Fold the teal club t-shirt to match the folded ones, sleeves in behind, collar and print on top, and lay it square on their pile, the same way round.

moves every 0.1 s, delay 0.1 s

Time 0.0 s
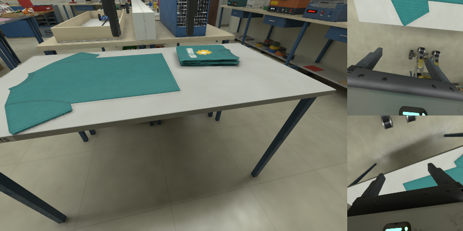C541 R489514317500600500400500492110e548473279 L387503306500600500600500508110e396475240 E496540

hold
E510506
E535520
E567538
E592552
E599556
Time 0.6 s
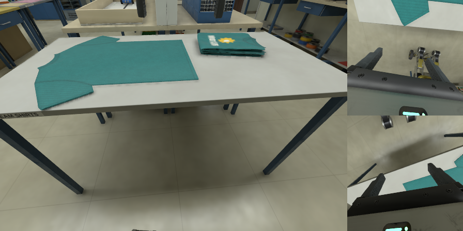C546 R504511318500600500400500509110e556471271 L402501325500600500600500491110e400472258 E506546

E584547
E553530
hold
hold
hold
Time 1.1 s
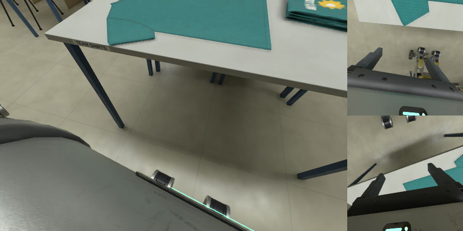C558 R534507314500600500410500543110e567467251 L441497355500600500590500457110e416468292 E526557

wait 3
B501500501
B509500505
B523500513
B538501521
B550501527
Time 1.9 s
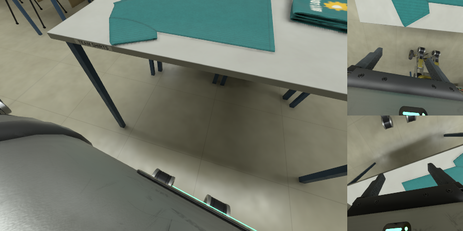C558 R535507313500600500410500543110e568467251 L441496355500600500590500457110e416468293 E526557

L499501501 B556502531
B557502532
B554501531
R499500500 B546501526
B533501519
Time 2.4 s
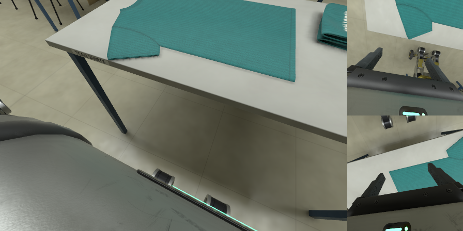C558 R535507313500600500410500543110e567467250 L441497355500600500590500457110e416468292 E526557

L500499499 B518501511
hold
R500499498
hold
hold
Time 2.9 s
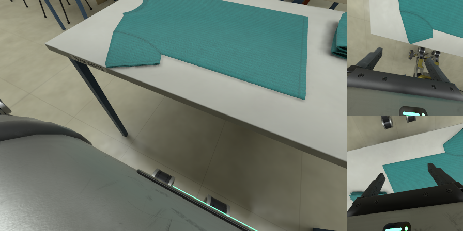C558 R535507313500600500410500543110e567467251 L441497355500600500590500457110e416468293 E526557

hold
hold
E498498
E484483
E460456
E436430
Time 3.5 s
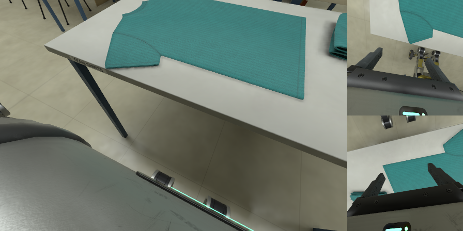C557 R534508314500600500409500542110e567467251 L439497354500600500591500458110e415469291 E525556

E426420
E437433
hold
hold
hold
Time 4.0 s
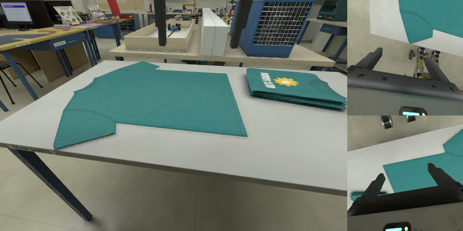C537 R505515317500600500401500510110e557475268 L403505324500600500599500490110e400476257 E506536

hold
hold
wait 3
L498500499
L494501496
L488502493501499500500
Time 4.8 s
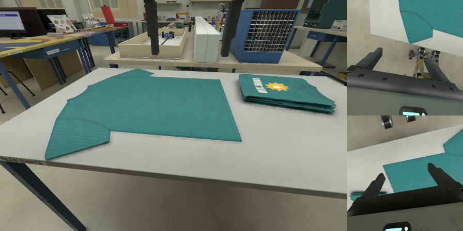C536 R504516317500600500400500509110e556475269 L401505323500600500600500491110e400477256 E506536

L484503491501498501500
L480504489e492502487
L476506486500499500500e490503484
L473508483501498500500e486507481
L471512481e484510480
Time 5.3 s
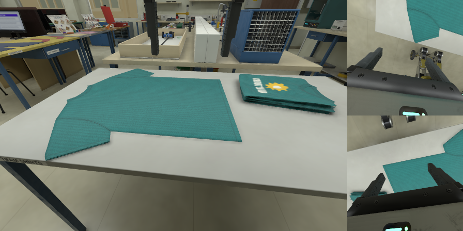C536 R504516316500600500400500509110e556475269 L392507317499600501600501493110e395478249 E506536

L471515479e483512479
L471519478500500499500e482515478
L472524477499501498500e481518478
L474529478499503498500e481521479
L478534480499504497500e481525480
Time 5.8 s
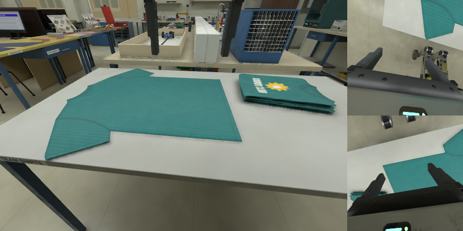C536 R504516316500600500400500509110e556475269 L375518305501600502600499493110e383488235 E506536

L483538483499506497500e481528483
L489541487499508497500
L496543491499510496500
L502544495500513496500e484535494
L509543500500515496500e485538498
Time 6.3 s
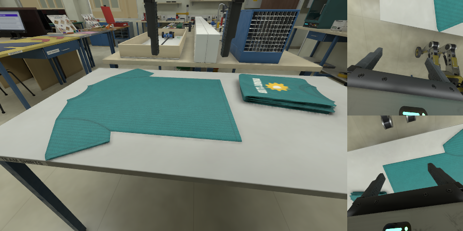C536 R504516317500600500400500509110e556475269 L369538298508600500598493481110e375501229 E506536

L515540505501517496500e488535504
L520535508501519495500e490535509
L524530510502520494500e492533512
L526526513502520494500e494530516
L529521515502521495500e497524520
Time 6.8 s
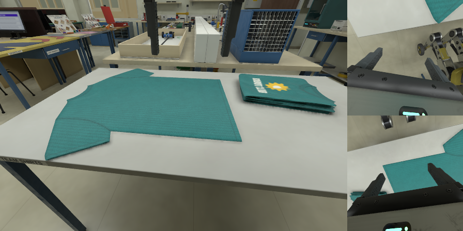C536 R504516316500600500400500509110e556475269 L377558300516599498585485449110e369521231 E506536

L531516516503523496500e498520522
L532512516503523497500e499518524
L532507516504523499500
L532504516504522500500
L530501515504522501500e504508527
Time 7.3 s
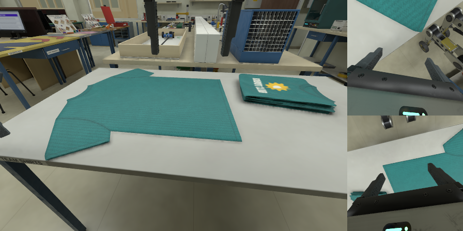C536 R504515316500600500400500509110e556475269 L394566309521598495555484418110e368531243 E506536

Re501498500 L528498514504521502500e505500525
Re500501500 L526496512504520504500e506495523
L526494512504520505500e508494522
L522493510504518505500e507494520
L518493508503515505500e506493515
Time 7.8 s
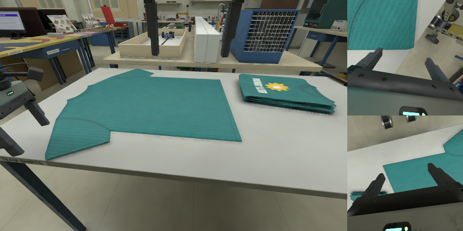C536 R504516317500600500400500509110e556475269 L409565316514599495520492402110e371532257 E506536

L515493506503513505500e506491514
L512493506503512505500e505492511
L510494504502510504500e505493510
L508495503502508504500e505493509
L506496503502506503500e503494505
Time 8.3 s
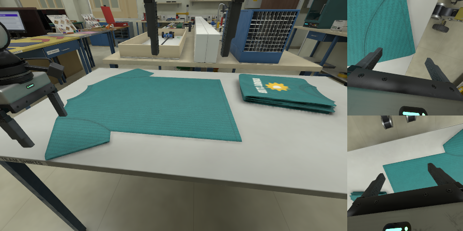C536 R504516316500600500400500509110e556475269 L417562320504600498496498400110e375528264 E506536

L504497502501504502500e502494503
L502498501500503501500e501498502
Le501500502
L500500500500500500500
hold
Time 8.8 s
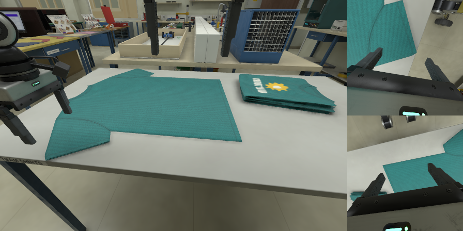C536 R504516316500600500400500509110e556475269 L419560320500600500489500401110e376526266 E506536

hold
R503504501500504500460
R506508503500508500460
R509510504500510500460
R509510504500511500466
R510511505500512500500
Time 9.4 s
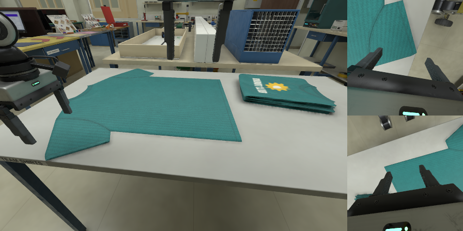C536 R506518318500600500402500519070e558475269 L419560320500600500489500401110e376526266 E506536

R512513505500513500500
R513515505500514500500
R513515506500515500500
R513516506500516500500e506500498
R514517506500517500500e506499497
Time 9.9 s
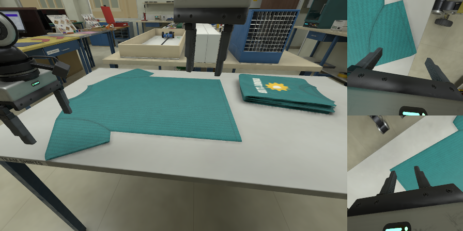C536 R512526320500600500410500543046e563476269 L419560320500600500489500401110e376526266 E506536

R515517507500518500500
R516517507500519500500e511505503
R516518507500519500500e513508505
R516518507500519500500e512507505
R516519507500519500500e513509506
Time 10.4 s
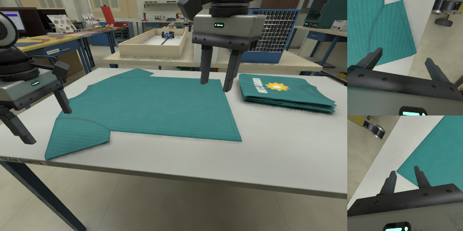C536 R521535324500600500430500571046e568477270 L419560320500600500489500401110e376526266 E506536

R516519508500519500500e514510506
R516519507500518500500e515512507
R516518507500518499500e514511506
R515517507500518500500e513511506
R514517507500518500500e512511505
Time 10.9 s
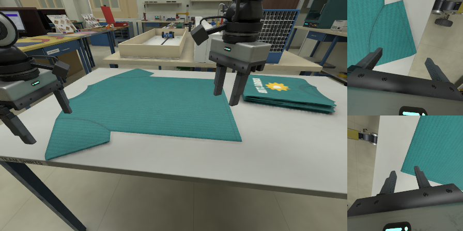C536 R529545328500600500459500591046e575483273 L419560320500600500489500401110e376526266 E506536

R514516506500517500500e510510504
R513516506500515500500e510510503
R512514506500514500500e510511504
R512513505500514499500e509509503
R511512504500513499500e508509503
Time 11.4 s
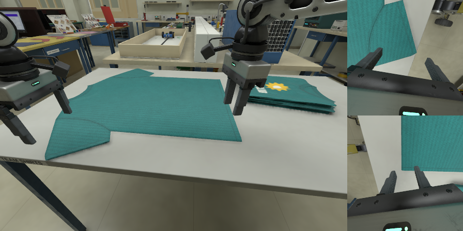C536 R537554332500600500489500599046e581489276 L419560320500600500489500401110e376526266 E506536

R510512504501512500500e509511503
R509510504500510500500
R507508503500508500500
R504505502500505500500 L500500500
hold
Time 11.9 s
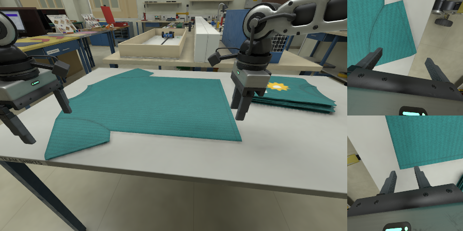C536 R542560334500600500511500599046e585493277 L419560320500600500489500401110e376526266 E506536

hold
hold
R500503501 L500504500500500500460
R500507501 L500508500500500500460
R500511501 L500511500500500500460
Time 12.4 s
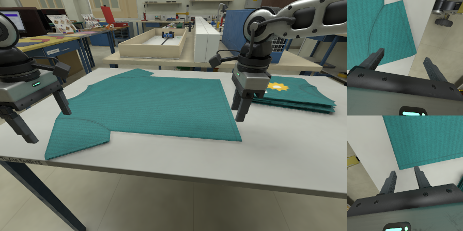C536 R542561334500600500511500599046e585493277 L419561320500600500489500401086e376526266 E506536

R500512501 L499512500500500500480
R500513501 L499514500
R500515501 L500515500
R501515501e504509504 L500515500
R501515501e506513505 L499515500
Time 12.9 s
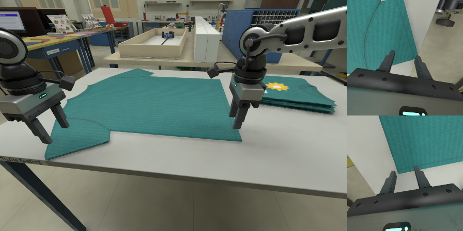C536 R542568335500600500511500599046e585496279 L419569320500600500489500401051e375528265 E506536

R500514501e504511505 L500514500
R500513501 L500513499
R500510501 L499511500
R500509501 L499509500
R500505501 L500505500
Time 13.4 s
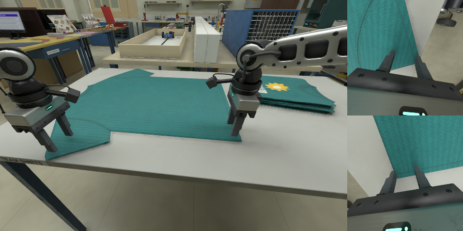C536 R543576335500600500511500599046e587501281 L418576320500600500489500401051e374530264 E506536

hold
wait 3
R500501500 L500501500
R500502500 L500502500
R500503500 L500503500
R500503500 L500503500
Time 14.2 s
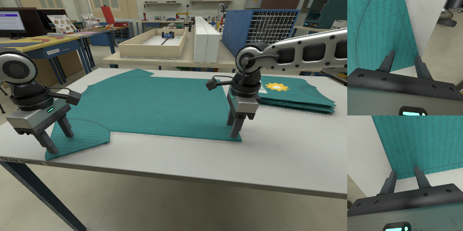C536 R543577335500600500511500599046e587502282 L418577320500600500489500401051e374530264 E506536

R500504500 L500503500
R500504500 L500502500
R500503500 L500502500
R500503500
R500503500 L500501500
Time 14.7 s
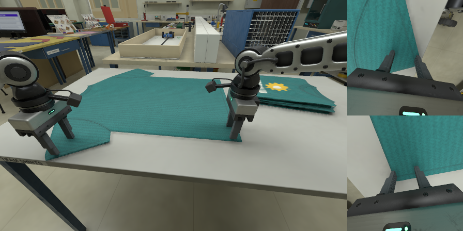C536 R543579335500600500511500599046e587503282 L418578320500600500489500401051e374531264 E506536

L500502500
L500503500
R500501500 L500503500
R500502500 L500502500
hold
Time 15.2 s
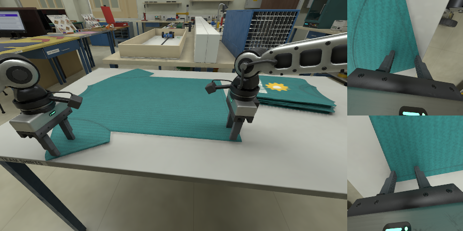C536 R543579335500600500511500599046e587503282 L418580320500600500489500401051e374531264 E506536

L500501500500500500497
L500501500500500500509
L500500500
hold
hold
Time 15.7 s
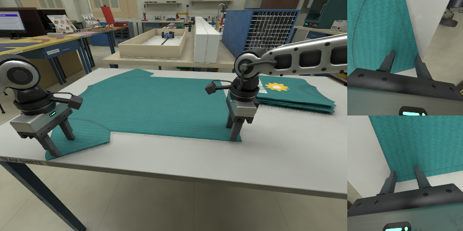C536 R543580335500600500511500599046e587504282 L418580320500600500489500401050e374531264 E506536

hold
L500501500
R500501500 L500502500
R500502500 L500502500
L500502500
R500502500 L500503500
hold
R500503500500500500500
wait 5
R500502500500500500493 L500503500500500500493
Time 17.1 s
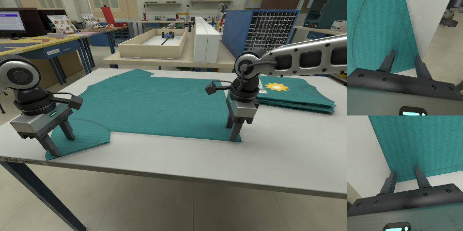C536 R543580336500600501511499599046e587504283 L418580321500600500489500401050e374531264 E506536

hold
L500502500500500500493
R500503499499500500493
L500503500500500500493
R500503500499500500493
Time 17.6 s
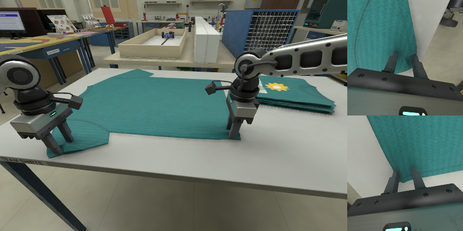C536 R543580336500600501511499599032e587504282 L418580320500600500489500401030e374531264 E506536

L500503500500500500493
R500502500500500500493
L500503500500500500493
R500503500499500500493
L499503500500500500494
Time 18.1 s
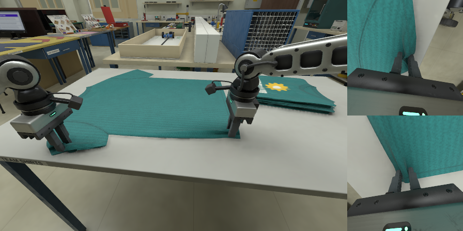C536 R542580336500600501511499599012e587504283 L418580321500600500489500401016e374531264 E506536

R500503500500499500496
L500503500500500501497
R500503499499500500497
L500503500500500500497
R500503500
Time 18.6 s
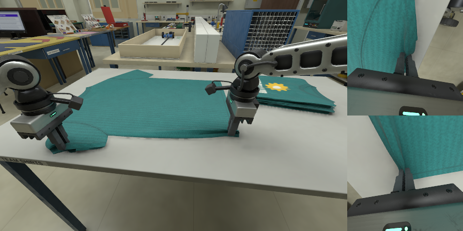C536 R542580336500600500511500599003e587504282 L418580321500600501489501401003e374531264 E506536

hold
R500503500500500499497
hold
R500504500 L500503500499500500504
R500504500499500500504
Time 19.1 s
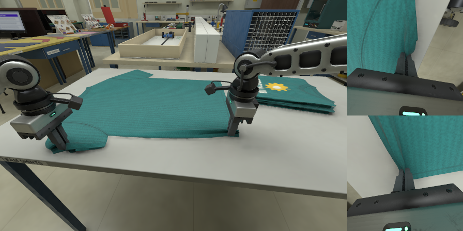C536 R542580336500600501511499599003e587504283 L418580321500600501489501401003e374531264 E506536

hold
R500503500
R500503500500500500500
L500504500
R500504500
L500503500
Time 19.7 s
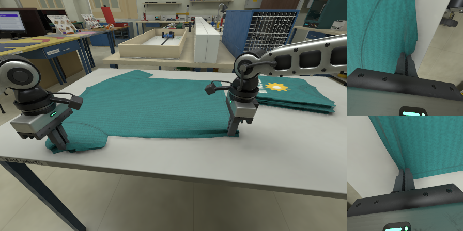C536 R542580336500600501511499599003e587504283 L418580321500600500489500401004e374531264 E506536

hold
hold
R500503500 L500504500
hold
hold
L500503500
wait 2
R500501498 L499500499
R500498496 L499496497
R500495495 L499492495
R500493494499500500500 L500490494
R499493492 L499490494
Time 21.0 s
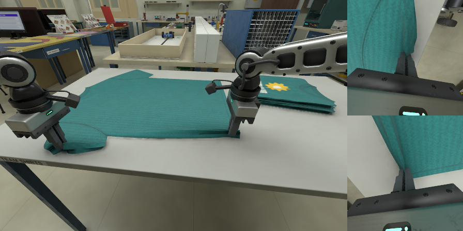C536 R542578334500600500511500599003e587503282 L418577319500600500489500401004e374531263 E506536

R499493491 L498490493
R499494490 L499490491
R499496489 L499490489
R499496487 L499491488
R499496486 L498491487
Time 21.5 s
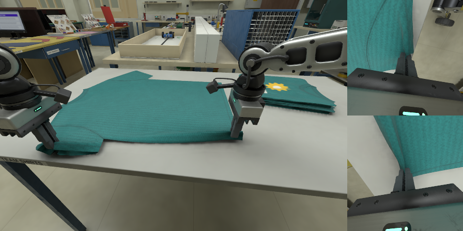C536 R542575328500600500511500599003e589500279 L417572314500600500489500401004e372530260 E506536

R498496484 L498490486
R498496483 L498491485
R498496482 L498491484
R498497481 L499492483
R498498480 L498493482
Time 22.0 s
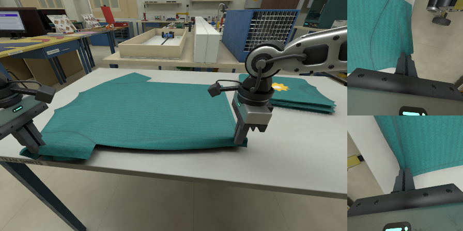C536 R541573319500600500511500599003e593498275 L416567306500600500489500401004e371530254 E506536

R498498480499500501500e505493490 L498493482
R497498480e504493491 L498494482
R497498480 L498495482
R498499480 L498496482
R498499481 L498497483
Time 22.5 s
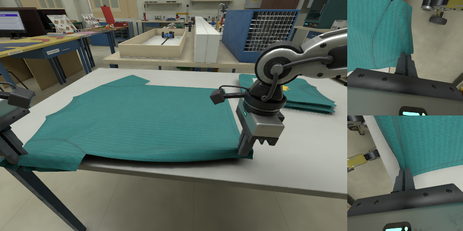C536 R540572307500600499511501599003e596494269 L415564295500600500489500401004e369532245 E506536

R498499483 L498497484
R498500484 L498498485
R498500485 L498499486
R499500487 L498500488
R499500492 L499500493
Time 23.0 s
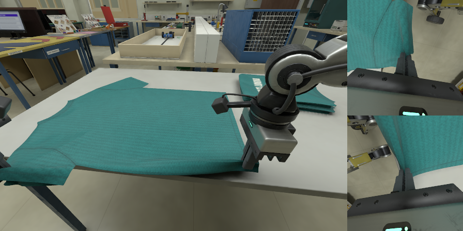C536 R539572299500600499511501599003e598493266 L414563287500600500489500401004e368533238 E506536

hold
R500500500
hold
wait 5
R500499501 L501495504
R500497502 L501490508
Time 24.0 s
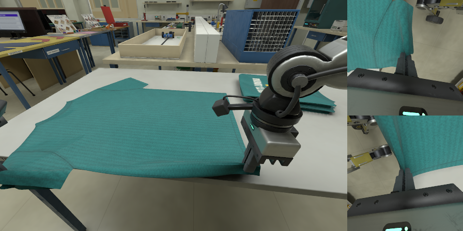C536 R539572298500600499511501599003e599493266 L414563287500600500489500401004e368533238 E506536

R500496503499500500500 L502488510
R500496503 L502488511
R501497503499500500500 L502487514
R501497504499501500500 L502486515
R501496505498501500500 L502486516
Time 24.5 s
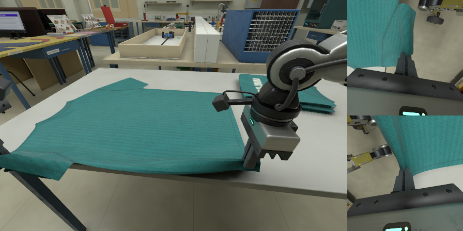C536 R539570300500600498511502599003e598493266 L415556294500600500489500401004e369530248 E506536

R500496505 L502487518500501500500
R500497506498500500500 L503489520
R501498506498500500500 L503490521e508488519
R501498507496500500500 L503490523499500501500e508486519
R501497508494500501500 L503490525497500501500e510484521
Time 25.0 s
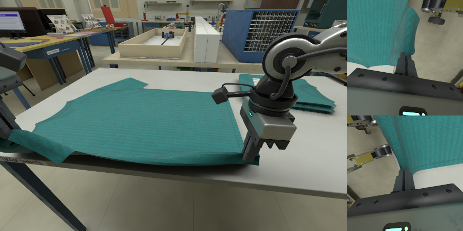C536 R539568303499600494512506599003e597494268 L417549304500600499488499401004e373525259 E506536

R501498509493500501500e494503508 L503492528496500500500e512484523
R502499510493500500500e493502509 L504492529497500500500e513485523
R502499510493500500500e492504510 L504494530497500501500e515486523
R502499510492500501500e493506510 L504495531497500501500e517487523
R502499509492500501500 L504497530497500500500e517486521
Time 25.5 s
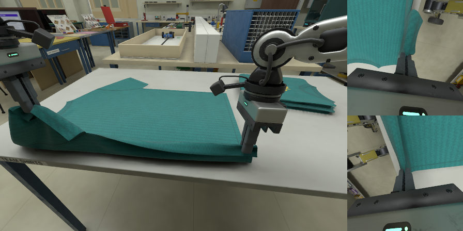C536 R540567308498598481512519597003e593496273 L419545320499600492488492401004e380517272 E506536

R501500509493500501500 L504501530497500500500e518482518
R501501509494500501500 L504505530496500501500e520482518
R502502509493500501500 L504507530497500501500e522484519
R502504508493500501500 L504511530497500501500e523491521
R501504508494500501500 L504513529497500500500e523498522
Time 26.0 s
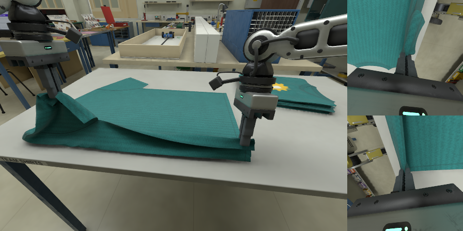C536 R541567312497595469511531594003e590499278 L420546334498599486488486402004e389509280 E506536

R501504508494500500500 L503515527497500500500
R501504507494500500500 L503515525497500501500
R501505506495500500500 L503516524497500501500
R501505506496500501500 L503517522
R501505506496500501500 L502519520499500500500
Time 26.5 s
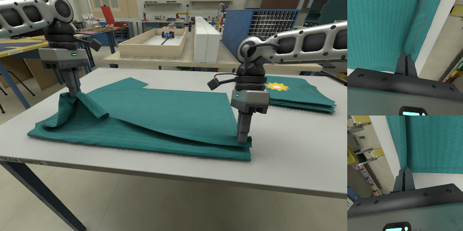C536 R541570316496591459511541590003e586504283 L422554349497598479489479403003e402511292 E506536

R501505505496500500500 L502520519498500500500
R500505505496500500500 L502521517
R500505504496500500500 L502521515499500501500
R501505504497500500500 L501519513499500501500
R501505503498500500500 L502517511
